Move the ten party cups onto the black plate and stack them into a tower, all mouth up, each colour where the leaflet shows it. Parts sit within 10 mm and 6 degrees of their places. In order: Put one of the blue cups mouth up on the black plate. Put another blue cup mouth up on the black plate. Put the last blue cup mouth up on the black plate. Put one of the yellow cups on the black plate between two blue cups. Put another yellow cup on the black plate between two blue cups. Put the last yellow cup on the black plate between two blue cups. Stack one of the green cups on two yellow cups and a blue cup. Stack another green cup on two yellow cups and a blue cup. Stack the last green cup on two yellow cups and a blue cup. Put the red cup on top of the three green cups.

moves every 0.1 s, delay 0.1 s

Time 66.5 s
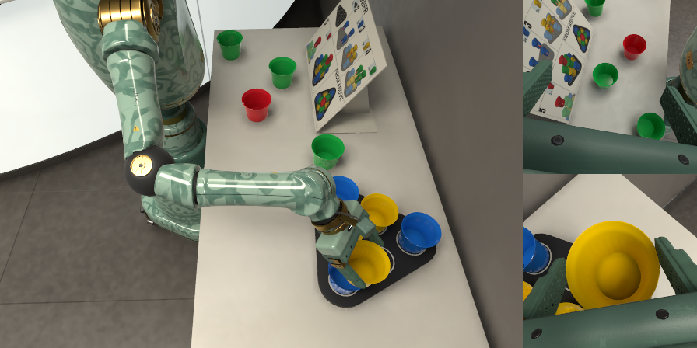C556 R556679314560571464449500414087e449642344 L511617536512565425401512495110e455624608

R544513530500507500500e547509522
R537522533500508500500e541498518
R524530529500503499500e526494511
R511535522500494499500e509501506
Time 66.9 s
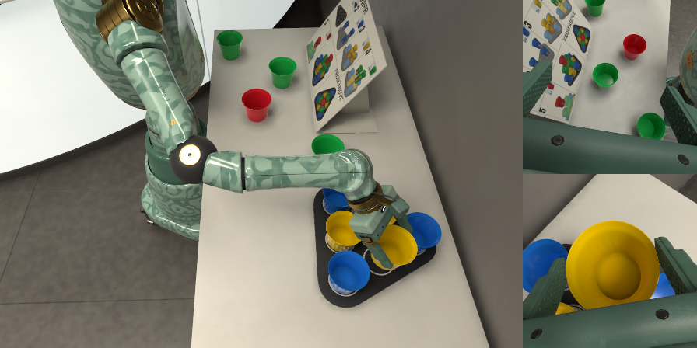C556 R573686325556572458440500420087e468644352 L511617536512565425401511495110e455624608

R503535515500489499500e499509504
R500531509500491500500
R499520504
R500509502501498500500
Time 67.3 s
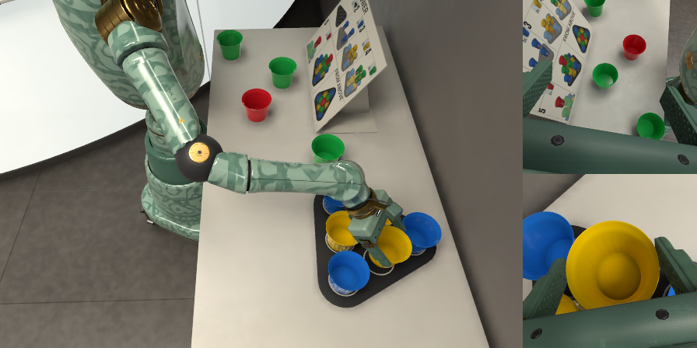C556 R575699330560571464449500414087e470645354 L511617536512565425401512495110e455623608

hold
hold
hold
R498500498
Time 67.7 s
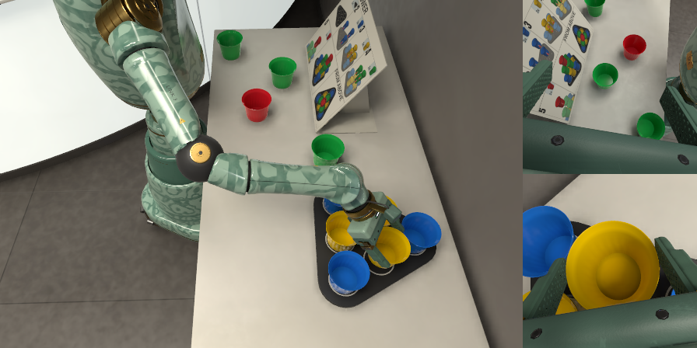C556 R575700330561571465450501413087e470646355 L511617536512565425401512495110e455623608

R497502496
R497507496
R499512499
R500512500
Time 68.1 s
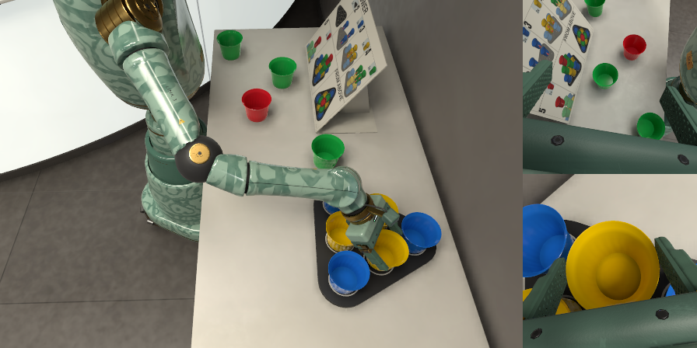C556 R574702329561571465450501413087e470647355 L511617536512565425401512495110e455623608

R500508500
R499505500
R499503500500500500514
R500501500500500500509
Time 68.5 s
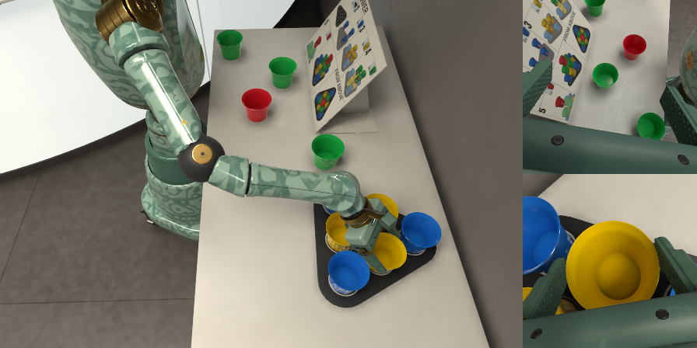C556 R574705329561571465450501413087e470649356 L511617536512565425401512495110e455623608

hold
hold
R499499500
hold
